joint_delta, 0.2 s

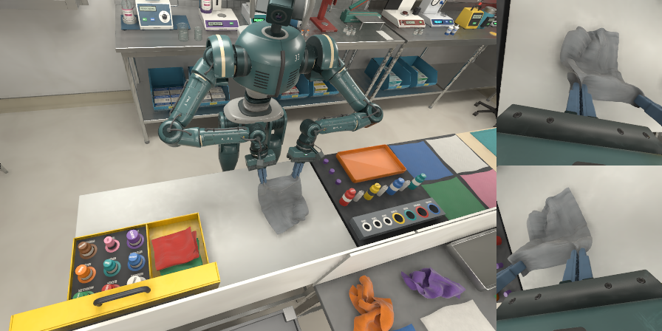R joints 50 40 -75 126 40 -84 82, 394 -91 126, 37 16 -92, -1 -98 -18, 3. L joints 61 35 -86 122 42 -81 89, 395 55 125, 36 -17 -92, -1 -98 17, 2. Torso joints 489. Base. Camera 931 -417 961, -57 27 -77, 27 95 13

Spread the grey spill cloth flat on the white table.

R471501479510470501516501 L485495467512471496529501 T499 B500500500
